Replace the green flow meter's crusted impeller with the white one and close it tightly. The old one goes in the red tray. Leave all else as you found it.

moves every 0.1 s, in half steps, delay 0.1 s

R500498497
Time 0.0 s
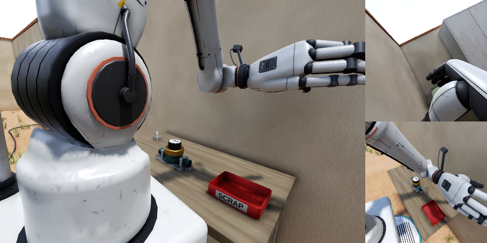C513 R590490360598520506515456411136t521485675i530648677m506649678r482650673l460647646e484419325

Ri499500500m500497500
Ri497500500m500473498r500485502l500497502
R499500499i494500500m501437479r501441491l502469509
Ri493500499m502423446r502416458l509424494
Rm503444439r503428424l511413455
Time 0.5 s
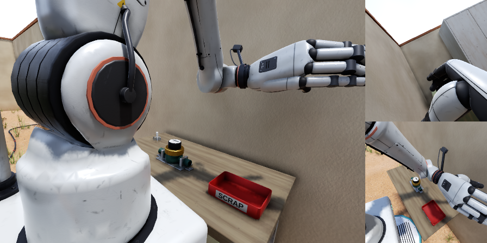C513 R589490360598520506515456411119t521485675i525648677m506601667r483609671l461627653e484419325

Rm502476456r501467433l506445432
Rm501495483r501494464l502484451
Rm500498491l501501481
Ri499501500m500500493r501500497l501501494
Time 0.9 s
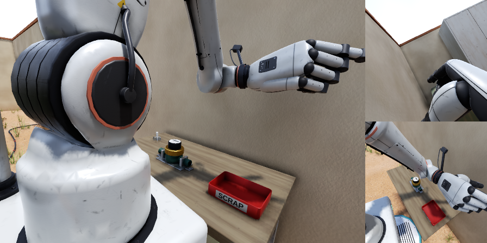C513 R589490360598520506515456411097t521484675i522643678m509562612r485557596l469555590e484419325

R496506510500496503500t500506501i499496500l501501494
R486514528497488508500t500511501i500490500l500501496
R475524548496480513500t500513501i500488500
R466532565493474516500t500513500i500489500
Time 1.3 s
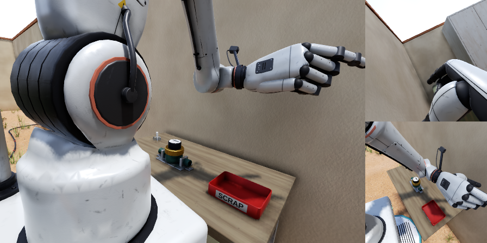C513 R587492365596524512522456413085t522493676i521635678m509562606r486557593l470555585e483419325

R461536574492472520500t500512500i500495500
R456538575490468521500t500505500i500495500
R452536576489466520500t500506500i500496500
R448536575490466518500t500505500i500495500m500500499l501500499
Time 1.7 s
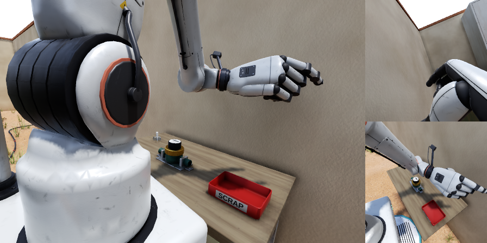C513 R578502382588538529545454423068t522505677i521627678m509562605r486557593l469555585e480419324

R445534572489464517500t500518500i501485500m500500496r500501497l501501497
R444534571489464517500t500503500i500497500m501500500r500501500l501500500
R441532568487464516500t500497500i500503500m500500501r500500501
R436530567487464516500
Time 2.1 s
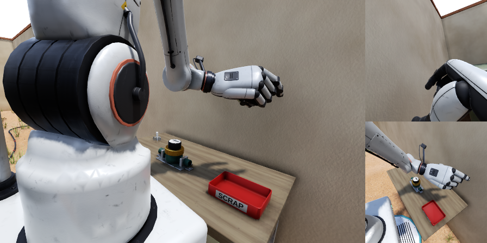C513 R565510399573551545567455441053t522515677i522618678m509562604r486558592l470556584e476418323

R434526564489464514500t500496500
R432524562487462513500
R431526558486462511500
R427524554486462511500
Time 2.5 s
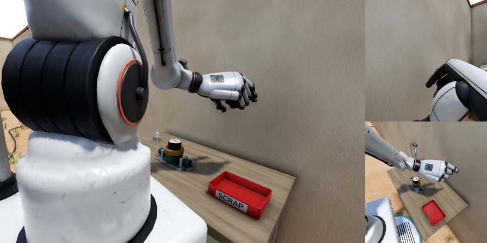C513 R549517414555562556583457466063t522509677i522624678m509562605r486557594l470555585e474417320

R424520551487464510500
R424520548489462509500
R424520545489462509500
R421516540487462507500
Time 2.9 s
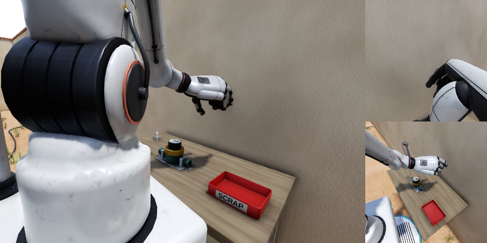C513 R531523426536570562591459494063t521509677i522624678m509562605r486557594l470555585e472417317

R418514537487462507500
R421514534487462507500
R419512530487462504500
R419510524489462503500
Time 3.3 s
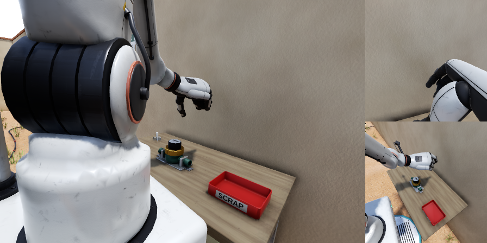C513 R512527435516578561590463523063t522509677i522624678m509562605r486557594l470555585e471417314

R421508520489462503500
R421508517487462501500
R422506513487462501500
R425504510489462500500
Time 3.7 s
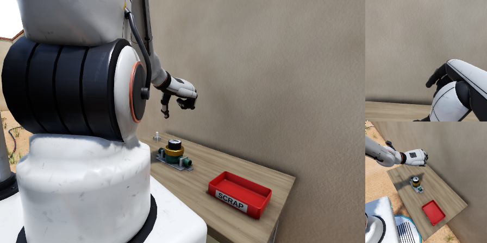C513 R494530439501584555580467550063t522509677i522624678m509562605r486557594l470555585e471416311

R429502506489462500500
R435502500489466500500
R446500497492470500500
R458498497493474499500
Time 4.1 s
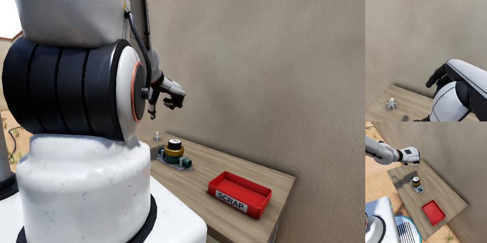C513 R478532439489588546563471572063t522509677i522624678m509562605r486557594l470555585e470416309

R475498497494484500500
hold
hold
R501498499501500501500
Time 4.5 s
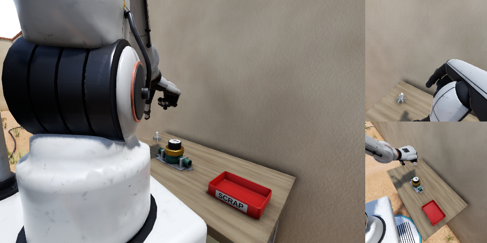C513 R473532439486590541556473578063t522509677i522624678m509562605r486557594l470555585e470416307

hold
hold
R500498497
R496498499500500503500
R492498503499498504500
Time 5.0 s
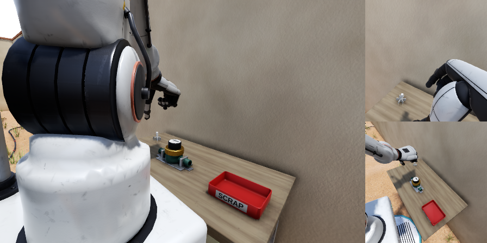C513 R473532439485590542556473578063t522509677i522624678m509562605r486557594l470555585e470416307

R487498504499496507500
R483496506497496508500
R479496507499496510500
R473496507497494511500
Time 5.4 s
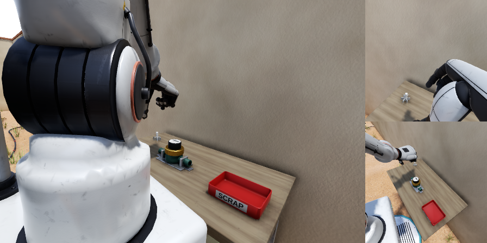C513 R469532440480590540556477580063t522509677i522624678m509562605r486557594l470555585e470416308

R470496507494494514500
R467494507493494516500
R466494506492494517500
R465494504492494517500
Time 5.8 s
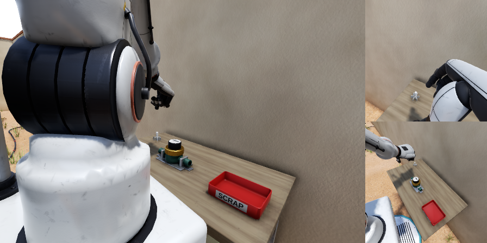C513 R462531442470589535554485583063t522509677i522624678m509562605r486557594l470555585e470416310

R465494501490494518500
R465496499487494518500
R465494496484494518500
R467494493480496517500
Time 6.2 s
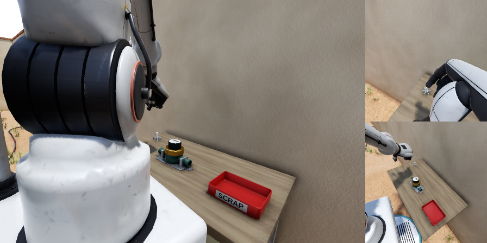C513 R454531442457586526551500586063t522509677i522624678m509562605r486557594l470555585e470416312

R472496489476498516500
R476498487475500514500
R482498484476500513500
R487496482473502510500
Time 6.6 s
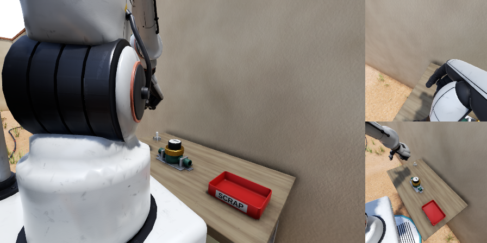C513 R446531439447584511549520585063t521509677i522624678m509562605r486557594l470555585e470417315

R493498479469506509500
R500498477469508506500
R510496476469512503500
R517494475466514500500
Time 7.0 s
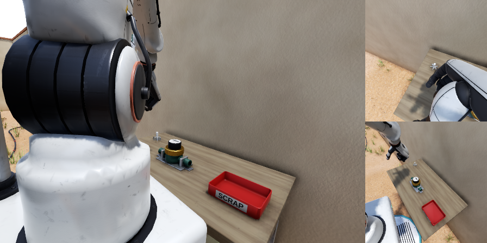C513 R444530434441581495551541576063t522509677i522624678m509562605r486557594l470555585e470417318

R523492475465516496500
R528490474466520492500
R534488474467524490500
R540484474469526489500
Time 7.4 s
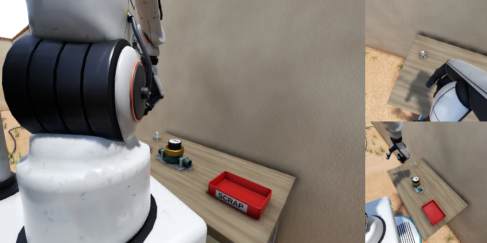C513 R449529428442580484561556555063t522509677i522624678m509562605r486557594l470555585e470418322

R545480477470528484500
R547478479470532482500
R547476482473534479500
R549472482476534479500
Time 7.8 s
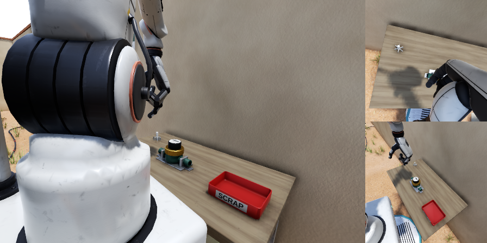C513 R459525423446581479577558526063t522509677i522624678m509562605r486557594l470555585e471419326

R549470482477536477500
R547468484482538476500
R545464486483538475500
R544464487486540475500
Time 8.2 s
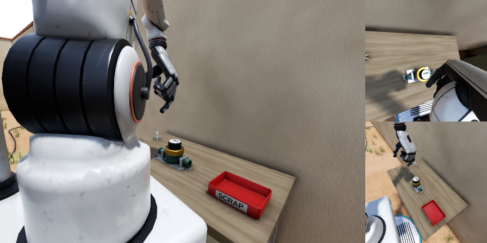C513 R470519420454587482589546493063t522509677i522624678m509562605r486557594l470555585e471419329

R540464489489540475500
R537464489490538476500
R533466490493536476500
R531466491494536477500
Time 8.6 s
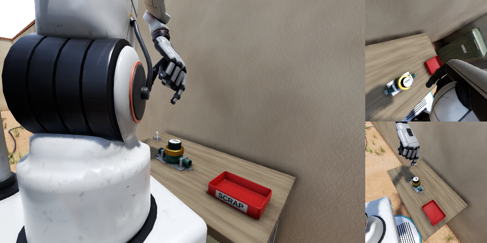C513 R480511418466593488588527461063t522509677i522624678m509562605r486557594l470555585e471421333

R528466491494536477500
R524468493497534477500
R520472494499532479500
R516474493500528483500
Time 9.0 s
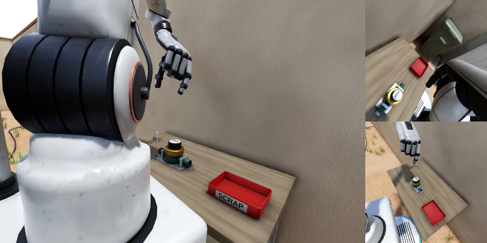C513 R487504417480598494577511437063t522509677i522624678m509562605r486557594l470555585e471422336

R514476494501526484500
R513480496500524486500
R510482496501522487500
R507486496501518490500
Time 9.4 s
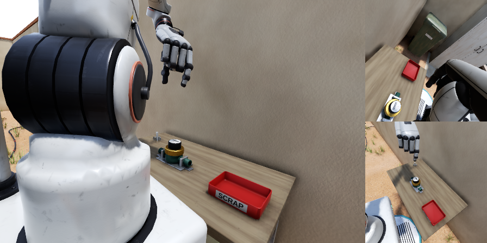C513 R491499416492600498563503422063t522509677i522624678m509562605r486557594l470555585e471422338

R507486496501514490500
R506490497501512493500
R503492497501508496500
R503494497500504497500
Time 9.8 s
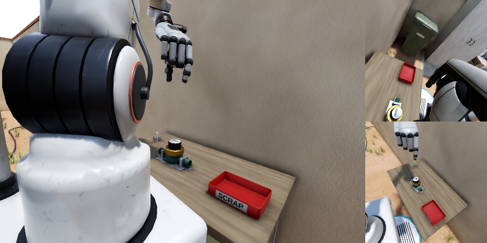C513 R493496416499600500553501415063t522509677i522624678m509562605r486557594l470555585e471423339

hold
hold
R500500497500500500500
hold
R500500497
